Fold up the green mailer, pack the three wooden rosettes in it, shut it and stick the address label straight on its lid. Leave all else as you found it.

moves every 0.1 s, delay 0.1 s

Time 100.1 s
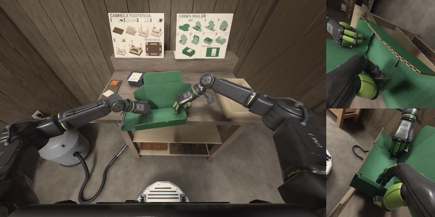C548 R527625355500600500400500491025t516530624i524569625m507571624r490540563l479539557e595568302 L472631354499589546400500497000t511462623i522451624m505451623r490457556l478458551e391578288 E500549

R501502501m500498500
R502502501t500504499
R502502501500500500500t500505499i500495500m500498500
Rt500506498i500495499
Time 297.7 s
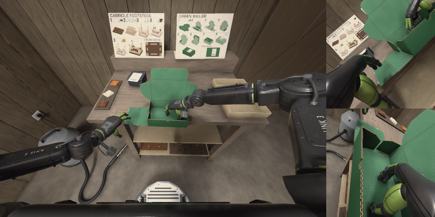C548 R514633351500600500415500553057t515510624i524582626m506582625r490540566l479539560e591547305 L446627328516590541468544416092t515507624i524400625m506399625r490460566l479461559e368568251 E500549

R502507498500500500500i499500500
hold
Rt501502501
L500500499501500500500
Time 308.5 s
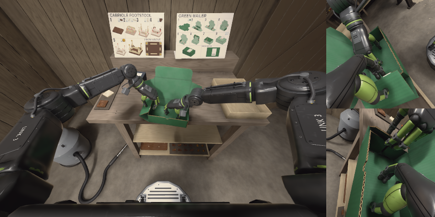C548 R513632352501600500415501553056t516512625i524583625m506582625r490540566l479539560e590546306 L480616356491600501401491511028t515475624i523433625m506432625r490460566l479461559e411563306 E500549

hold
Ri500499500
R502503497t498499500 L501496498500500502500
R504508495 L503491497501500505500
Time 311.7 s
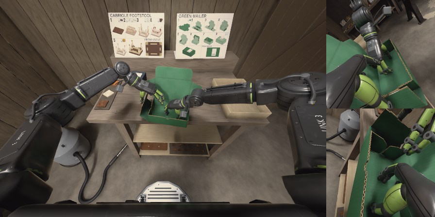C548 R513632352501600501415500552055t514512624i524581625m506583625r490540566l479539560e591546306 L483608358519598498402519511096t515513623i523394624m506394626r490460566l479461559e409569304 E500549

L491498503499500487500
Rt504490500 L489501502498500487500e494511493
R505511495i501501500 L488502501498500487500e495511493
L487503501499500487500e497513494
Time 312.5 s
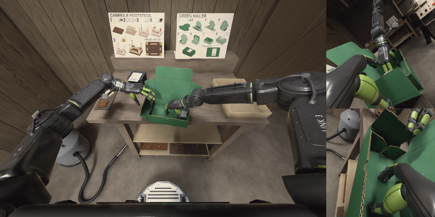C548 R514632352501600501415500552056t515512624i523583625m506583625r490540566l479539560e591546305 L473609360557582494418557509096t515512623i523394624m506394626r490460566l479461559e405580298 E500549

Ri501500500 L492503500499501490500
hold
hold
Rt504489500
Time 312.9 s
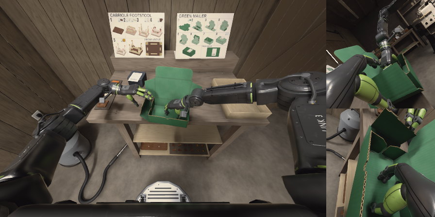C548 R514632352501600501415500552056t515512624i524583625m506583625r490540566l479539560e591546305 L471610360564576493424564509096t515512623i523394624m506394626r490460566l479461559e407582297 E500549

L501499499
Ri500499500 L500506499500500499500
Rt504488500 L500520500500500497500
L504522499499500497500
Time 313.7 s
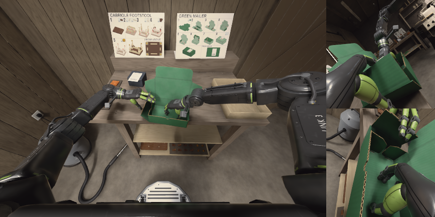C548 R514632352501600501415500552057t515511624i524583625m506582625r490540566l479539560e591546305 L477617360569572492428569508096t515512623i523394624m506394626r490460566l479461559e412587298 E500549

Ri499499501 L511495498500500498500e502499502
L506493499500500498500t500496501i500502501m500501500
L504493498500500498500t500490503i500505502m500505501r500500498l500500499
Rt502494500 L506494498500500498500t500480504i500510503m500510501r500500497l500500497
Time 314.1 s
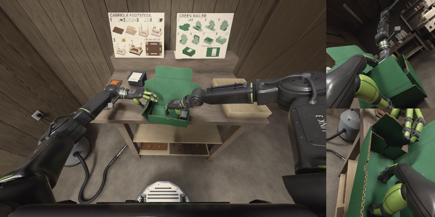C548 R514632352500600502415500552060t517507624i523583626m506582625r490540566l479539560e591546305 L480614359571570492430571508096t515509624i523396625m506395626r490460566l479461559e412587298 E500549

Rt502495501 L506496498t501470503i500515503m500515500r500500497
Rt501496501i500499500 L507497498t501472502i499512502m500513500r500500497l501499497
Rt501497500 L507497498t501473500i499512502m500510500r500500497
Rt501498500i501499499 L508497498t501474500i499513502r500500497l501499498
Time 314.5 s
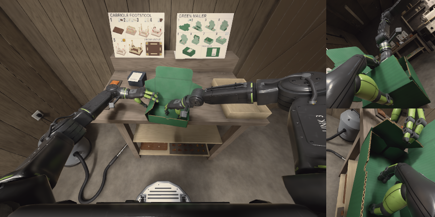C548 R514632352501600501415500552060t516507625i523582626m506582625r490540566l479539560e591546305 L482613359571570492431572508074t515495627i523402627m506411626r490460561l479460555e412587298 E500549

Rt501499500 L509498498500500500500t501478499i499515502m500506499r500500497l500500498
L509500497500500501500t502472497i499521501m500507499l500500498
Rt501500500 L509501497t502472496i499519500r500499497l500500498
L507503498500501502500t503462493i499522499m500510498l500499498
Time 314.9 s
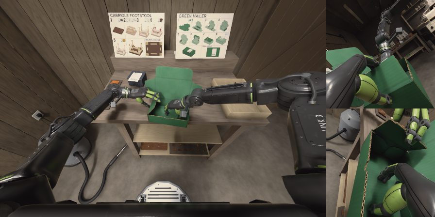C548 R514632352501600501415501553059t516508625i524582625m506583625r490540566l479539560e591546306 L485612358570571492430571508067t514493626i523408627m506415626r490460558l479460553e412587298 E500549

Rt500501500 L506504498501501503500t504465494i499518500m500508499
Rt500502500 L505505498501501504500t504464494r500499499l500499499
L505506498500501504500t503469496i500514501m500503500
Rt500503500 L504507498500501505500t504463493i499519500m500507499r500499499
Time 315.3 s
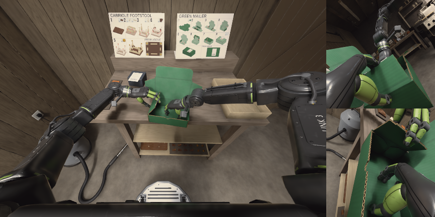C548 R514632352501600501415500553060t516508624i524582625m506583625r490540566l479539560e591546306 L485613359566575492425566509064t514491626i523408626m506416625r490458557l478458551e412586299 E500549

Rt500503500 L504508498501502505500t504462493i499521501m500509499r499499499
Rt500504500 L503508498501502504500t504458489i499527498m499516497r499498499
Ri500499501m500498501 L503509498500501504500i499528498
Rt500505501 L502510498500501505500
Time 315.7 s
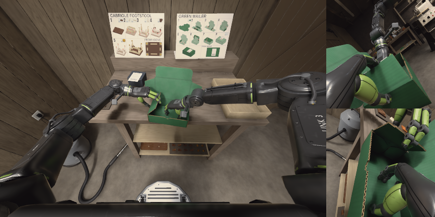C548 R514632352501600501415500553060t516509624i524583625m506584625r490540566l479539560e591546306 L485613359560580493421560511062t515490625i523410625m506417624r490457556l478458551e412584300 E500549

L501511498500502505500t504458489i499525499m500513498
Rt499505500 L501511498500501504500t504459489i499523499m500512498
R503511498t499505500i500498500 L502511498t503466493i499519500m500508499
Rt499506500m500497500 Lt503474496i500515501m500504500
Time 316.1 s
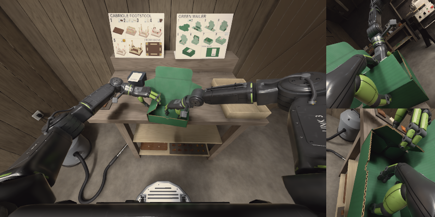C548 R514632352501600501415500553059t516509625i524583626m506583626r490540566l479539560e591546306 L484614359554584493417555512062t515490625i523410625m506418624r490457556l478458551e412582301 E500549

Lt502482498i500511501m500501501
Rt499507500 Lt502487499i500509501m500499501
Rm501497499 Lt502489500i500509501
Lt502483499i499515501m500505499
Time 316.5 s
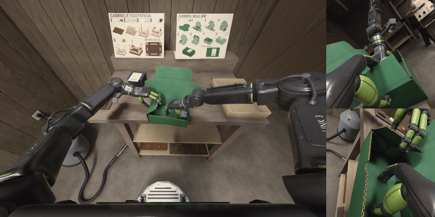C548 R514632352501600501415500553058t515509625i524583626m506582626r490540566l479539560e591546306 L484615359554584493417555512066t515491624i523407625m506414625r490457556l478458551e412582301 E500549

Rt499508499i499498499 Lt503472496i499521500m500512498
Rm500501500 L503507498t503474497i499518501m500510499
Rt499509500 L504506497t502480499i500514501m500505500
Rm499502500 L505504497t501490500i500506501m500501500
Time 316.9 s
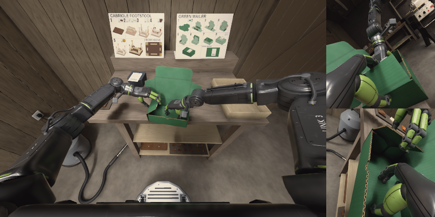C548 R514632352501600501415500553058t515510624i523584625m507581625r490540566l479539560e591546306 L485614359554584493417555512064t515491624i523409625m506416625r490457556l478458551e412582301 E500549

Ri500496500 L504503498499501498500t500499500i500499500m500499500
L504502498t500501500i500498500m500498500
Rt499509500m500501501 L504501498t500503500i500496500m500496500
Rt499510500 L503499498500501499500t500501500i500499500m500498500
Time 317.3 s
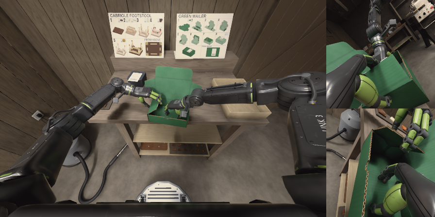C548 R514632351501600501415501553058t515510624i523583625m506582625r490540566l479539560e591546306 L486614358555583492418556512071t514495624i523405625m506413625r490457556l478458551e412583301 E500549

Ri500496501m500501501 L503497498t501502500i500497500m500496500
L503496499t501510500i500494500m500490500r500502504l501502502
Rt499510500 L503495500500500499500t502511500i500497500r500501503l500501503
L500495500499500496500r500502507l501502506e500499500
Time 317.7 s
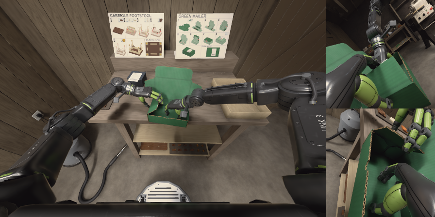C548 R514632351501600501415500553057t515510625i523582626m506582625r490540566l479539560e591546306 L487613358556583492418556513089t515506624i523400625m506404625r490458558l478460553e412583301 E500549

Ri501497500 L497496500498500490500t501503500r500500504e501504498
Rt499510499 L494497501498500486500t501502500i500499501m500497501r500500504l500500502
L494497500498500485500t501500500r500500502l500500502
Rt499511499 L495497500498500487500t500494501i500504500m500503500r500501503l500500502
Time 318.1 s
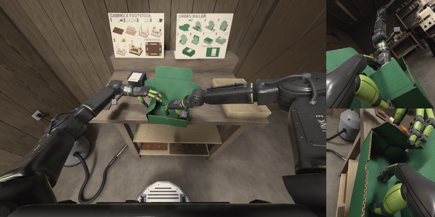C548 R514632352501600501415500553056t515511624i524582626m506582625r490540566l479539560e591546306 L485611358570571490430570511096t515511623i523399626m506400626r490459564l478460557e413586300 E500549

L497500500499500492500t500488503i500508501m500507500r500501501l501500501
Ri500498500 L498501500499500495500i500506500r500500499l501500499
L498501500499500496500t500491502r500500498e508506500
Rt499509500 L498501500499500496500e508506500
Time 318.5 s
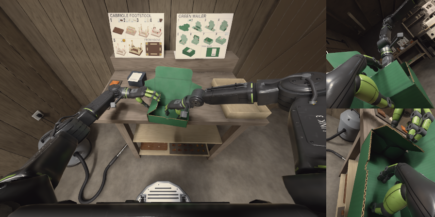C548 R514632352501600501415500553054t515513624i524582626m506582625r490540566l479539560e591546306 L484611358576564488437577510081t515503626i523407626m506407626r490459564l479461558e416589299 E500549

Rt499508500 L498501500499500496500i500501500m500501500l500500499e506504501
L497501500500500496500t500496500m500502500r500500499e505503501
Rt499507500 L497501500500500496500e506503501
Ri500499500m500501500 L498502500t500497500i500501500e505502501
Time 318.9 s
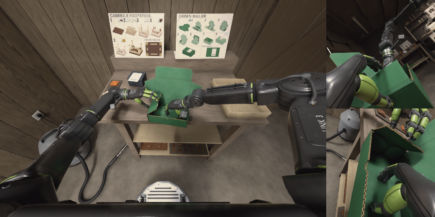C548 R514633352501600501415500553054t515513624i524582626m506582625r490540566l479539560e591546306 L483612359580559488442581509076t515500626i523408626m506408626r490459563l478461557e418591299 E500549

L500502500500500502500t500497500i500502500m500501500e501500501
Rt499506500 L501502500500500505500t500497500m500502500e498498500
L501502500501500506500e497498500
L501503500501500506500t500497500i500502500
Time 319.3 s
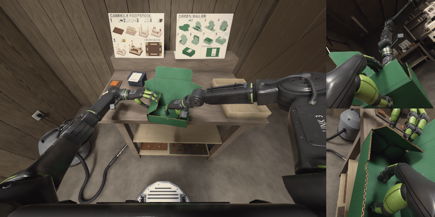C548 R514632352501600501415500553054t515513624i524582625m506582625r490540566l479539560e591546306 L482613359577563488438578510073t515497626i523410626m506409626r490459563l478461557e418590299 E500549

Rt499505500 L500503499501500506500m500503500
L501503499501500506500
Rt500504500i499499499 L502503500501500507500t500498500i500502500m500505499
L503503500501500507500t501497500
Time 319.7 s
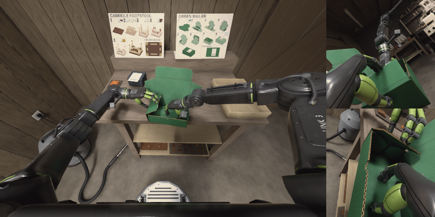C548 R514632352501600501415500553054t515513624i524582625m506582625r490540566l479539560e591546306 L482614359570571489430571511071t515496625i523411626m506409626r490459563l478461557e416589299 E500549

L503502499501500507500t501495500i500502500m500506499
Rt500503500i500501500 L503502499501500507500t501493500i500503500
Ri501501501 L503502499501500507500t501491500i500504500m500507499
Ri501501501 L503501499501499506500t501490500i500505500m500508499r500500499l500500499
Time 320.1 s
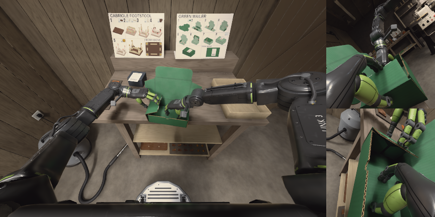C548 R514633352501600501415501553054t515513624i523581625m506582625r490540566l479539560e591546306 L483615358562578490423563512069t515495625i523413626m506410625r490459563l478461557e414587299 E500549

Rt500503501 L502501500t501488500i500506500m500510499
Ri500502501 L501500500500500500500t501487500i500506500m499510499
Rt499502500 Lt502485500i500507500m499511499r500499499
Rt499501500i501502500 Lt502483500l501499499
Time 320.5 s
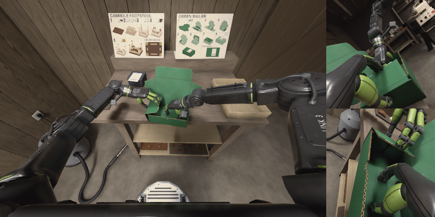C548 R514632352501600501415500553054t515513625i523581626m506583625r490540566l479539560e591546306 L483616359559580491421560512068t515495625i523414626m507411625r490459562l478461556e414587300 E500549

Ri501503500m500499500 Lt502482499m499511498
Lt502480499i500507500m499512499r500500499
Ri501503500 L503500499
Ri501504500 L504500499t502478498i500509499m499513498
Rt500501501 L506500499t502477499l500500499
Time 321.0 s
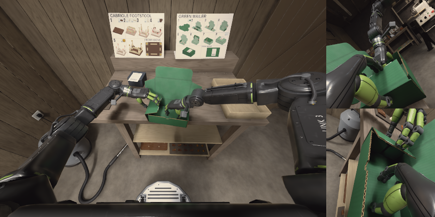C548 R514632352501600501415500553055t515512624i524581625m506583625r490540566l479539560e591546306 L483616358559580491421560513067t515495625i523415626m506411626r490459561l479460555e414587299 E500549

L507500499t503475498i499510499m499514497r500500499
Ri500503500 L506500499
Rt500501500 Lt503472498
Lt503471497i499511499m499515497r500499499
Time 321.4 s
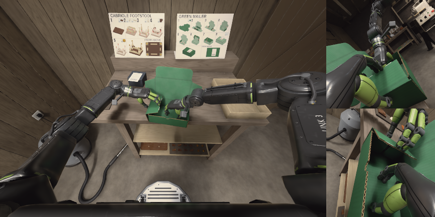C548 R514632352502600501415501553056t514512625i524584625m506582625r490540566l479539560e591546306 L484616358559580491421560513068t515496624i523415625m506412626r490459560l478460554e414587300 E500549

Ri500501500 Lt503469497i499512499
Rt501501500
L505500499t502484500i500506500m500508499
Rt501500500i499500500 L505498499499500498500t500501500i501500500m501500500r500501500
L506497499t500502500i500498500m500498500
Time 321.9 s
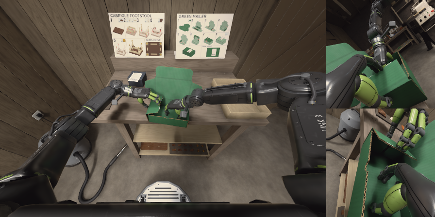C548 R514632352501600501415500553056t515512624i524583625m506582625r490540566l479539560e591546306 L485615358559580491421560513069t515497624i523414625m507412626r490458559l478460554e414587300 E500549

L505496499499500497500t500504500i500495500m500496500
L504496499t500509500i499486500m499489500r500500502l500500501
L503496499t500511499i500488500m500490500r500501504l500501503
Ri500499500 L503495499500500499500t500508499i500492500r500501504l501502503
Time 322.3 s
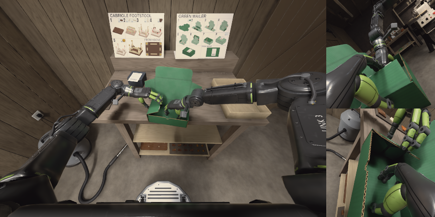C548 R514632352501600501415500552056t515512624i524584625m506582625r490540566l479539560e591546306 L486614358561579490422562512091t515508624i523402626m506402626r490459561l478460555e415587299 E500549

L502495500t501504499r500500504l501501503
L500496500500500495500t501500500r500500502
Ri500498501 L497496500499500490500r500500502l500500502
Rt501500501 L495496500498500487500t500496501
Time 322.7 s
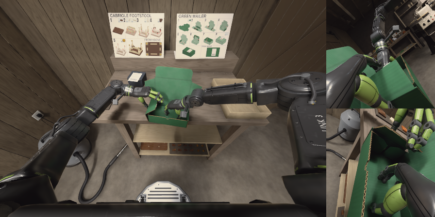C548 R514632351501600501415500552056t515511624i524583625m506582625r490540566l479539560e591546306 L486612358567574490427568512096t515513623i523399626m507400626r490460565l479461558e415588299 E500549

L495496500497500486500t500495502l500500501
L496497500497500485500t500495502
Ri499498500 L495496501498500485500t500494502
L497497500499500489500
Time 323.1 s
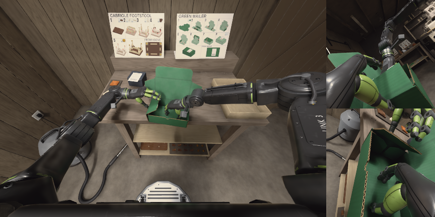C548 R514632352501600501415500553056t515511625i524583626m506582625r490540566l479539560e591546306 L484610358581557488444582509096t515511623i523399626m507400626r490460566l479461559e419592298 E500549

Ri499498499 L499498499499500495500t500494502
L501499499
hold
Lt500499500i500511499m500511499
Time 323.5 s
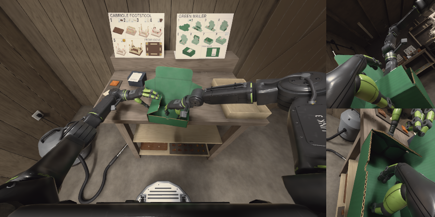C548 R514632351501600501415501552055t515511625i523581625m506582625r490540566l479539560e591546306 L483610358584553487448585508093t515508624i523399626m507400626r490460566l479461559e420592298 E500549

Lt500501500i500511500m500511500
Ri501500500 Li500509499m500512500
Lt500499500i501504500
Rt502500500i501501500 Lt500491502i500501500m500501500
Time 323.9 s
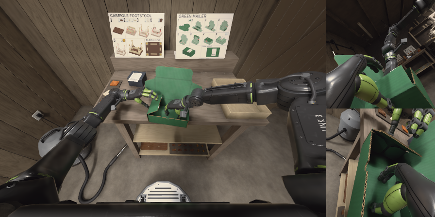C548 R514632352501600501415501553055t515512625i524581625m506582625r490540566l479539560e591546306 L483609358584553487448585508082t515509624i523412625m506414625r490460566l479461559e420592299 E500549

Lr500500499l500499499
Lt501489502i500502500m500502500r500500498l500499498
Ri500501501
hold
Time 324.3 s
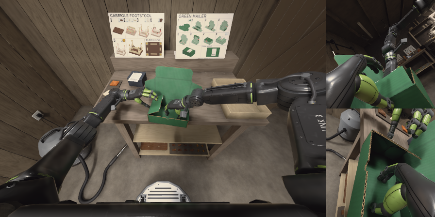C548 R514632352501600501415501552056t515511624i524581625m507582625r490540566l479539560e591546306 L483610358584553487448585508073t515503625i524414626m506415625r490460564l478460558e420592298 E500549

Ri500502501 Lt500493500i500502500m500502499
Rt501500500
Li500502500
Lt501493500i500502500m500502500r500499499
Ri500503500 Lt501492501i500503500
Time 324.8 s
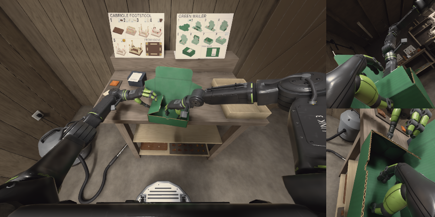C548 R514632352500600501415500552055t515511624i524581626m506582625r490540566l479539560e591546306 L483610358584553487447585508068t515501624i524417626m506418625r490459563l478460557e420592298 E500549

Lm500503501
Lt500492501i500503500m500502500
Ri500503500 Lm500502500
Li500501500
hold
Ri500504500
Rt501499501
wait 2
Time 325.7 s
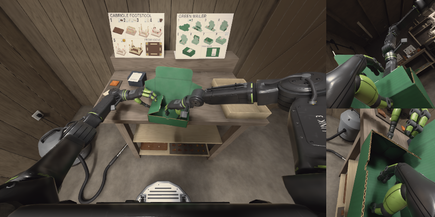C548 R514632351501600501415500552056t515512624i524582625m506582625r490540566l479539560e591546306 L483610358584553487447585508064t514499625i524420626m506421625r490459563l478460557e420592298 E500549

Rm500501500
Lt501492500i500501500m500501500
hold
hold
Ri500502500
hold
hold
Ri500501500
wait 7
Ri499500500
hold
hold
hold
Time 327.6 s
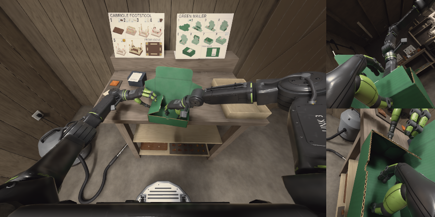C548 R514632351501600501415500552057t515511625i523582626m506583625r490540566l479539560e591546306 L483610358584553487447585508062t515498624i524420626m506422625r490459563l478460557e420592298 E500549

hold
Ri500500501
hold
hold
Rt501499500i501500500
hold
Rm500499500
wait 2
L502500499
Rt501500501 L501501499500501499500
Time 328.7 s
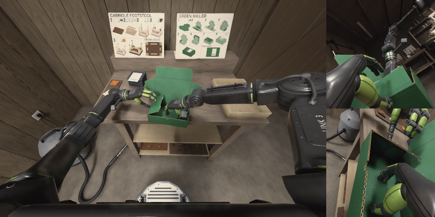C548 R514632352501600501415500553057t515511624i524582626m506582625r490540566l479539560e591546305 L483610358584553487447585508062t515498624i524420626m506422625r490459563l478460557e420592298 E500549

L501501499t500491500i500503500m500503500
L502501499500500499500
L501501499t500492500
L501501499500500499500
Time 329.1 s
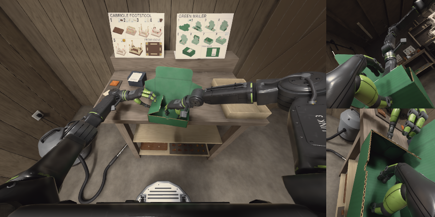C548 R514632352501600501415500553056t515511625i524582626m506582625r490540566l479539560e591546306 L483611358584553487448585508056t515494624i524423626m506424625r490459563l478460557e421592299 E500549

L501501499t500493500i500496500m500494501r500501503l500500502
L501501499500500499500t501493500
L501502500t501492500
Rt500500499 L501502500m500499500l501501501
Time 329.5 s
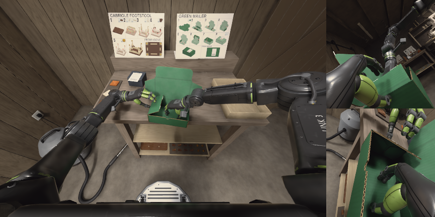C548 R514632352501600501415501553056t515511625i524583626m506582625r490540566l479539560e591546306 L482612359585552487449586508056t515491624i524420626m506419626r491460566l478460559e422592299 E500549

L501501499500500499500t501493500i500499500
Ri500499500 L501502499
L501502499
Rt500500501 L501501499500501499500
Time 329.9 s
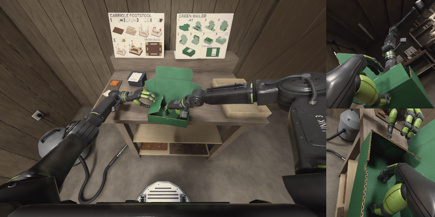C548 R514632352500600501415500553057t515511624i524583625m506582625r490540566l479539560e591546306 L481613359585551487450586508053t515486624i524419626m506419626r491460566l479461560e423592300 E500549

Rt500501501 L501502499t500497500
Rm500501500 Lt500498500
Lt500499500
Lt500501500
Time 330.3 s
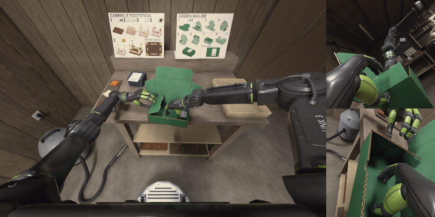C548 R514632352501600501415500553057t515511624i524583625m506583625r490540566l479539560e591546306 L481613359585550487450586509051t515485624i524419626m506419626r491460566l479461560e424591300 E500549

Rt500501501
Lt500502500
L502500499500500503500t500502500
Ri500498499 L504500498501500509500t500502500
L506500498502500513500t500502500
L506499499502500515500t500502500
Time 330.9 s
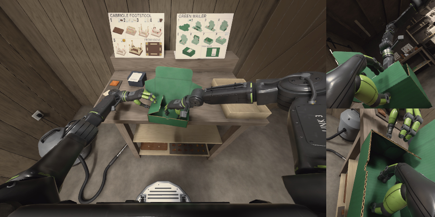C548 R514632351501600501415501553055t515512625i524581625m506583625r490540566l479539560e591546306 L482614358579560487441580510053t515487624i524419626m506419626r491460566l479461560e420591299 E500549

Ri500501500m500499500 L506500500503499515500
Ri500501501 L506500499503500514500t500501500e488490501
Ri500501501 L506500499502500514500
L505501499502500515500
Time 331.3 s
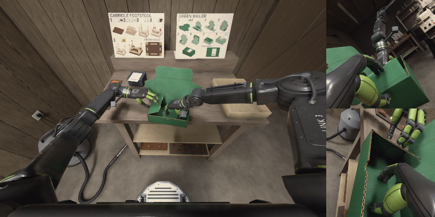C548 R514632352502600501415501553056t515512625i524582625m506583625r490540566l479539560e591546306 L484615359563577490424564512055t515488624i524419626m506419626r491460566l479461560e415587300 E500549

L505502499503500515500
Ri500501500 L505502499503500515500
L505503499502499515500t500499500m500500499
L505503499502499515500
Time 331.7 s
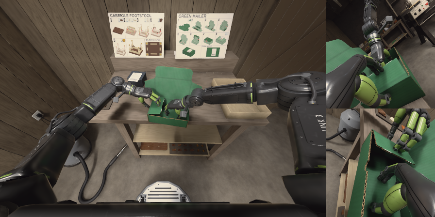C548 R514632352501600501415501553055t515512625i524582625m506582625r490540566l479539560e591546306 L485617358544590493412545514055t515488624i524419626m506419625r491460566l479461560e413583301 E500549

L505504499503500514500m500499500
Rt501499499 L505504499503500514500
L504505500502500512500t500492500i500504500m500503500
L501503500501500508500t502475496i499512499m500512498r500499498l500500498
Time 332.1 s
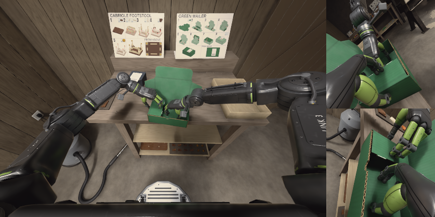C548 R514632352501600501415500553056t515512624i524582625m506582625r490540566l479539560e591546306 L486619358525597497404525515053t515487624i524419626m506419625r491460566l479461560e414579303 E500549

Ri500501501 L499503500501500505500t503460488i498520496m499520495r500500497l500500497
Rt500500501 L500503500501500504500t504461487i499517496l501500497
L503502499500501503500t503468489r499500497l501499497
Rt501502501i501505500 L506500499500501504500t502474491i500509498m500510498r499500497
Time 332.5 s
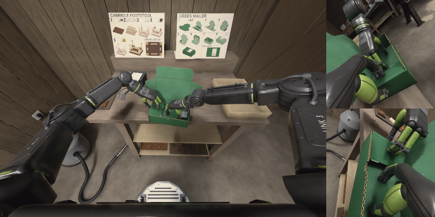C548 R514632352500600501415500553057t514508624i523578625m506582625r490540566l479539560e592546305 L484621359518598497403518515020t516470622i523436623m506434622r490460563l479461556e415578304 E500549

Rt501504501 L506500499501500505500t501485496i500504500m500505500r500500497l500500498
Ri501507500 L506501498501500505500t500493499i500499501m500500502r500500497l500500498
Rt502505500 L505502499501500506500t500496500i500496502m500497502l500500498
Rt502505500 L504503499501501506500t500499500i500495501m501495502r500499497l500499498
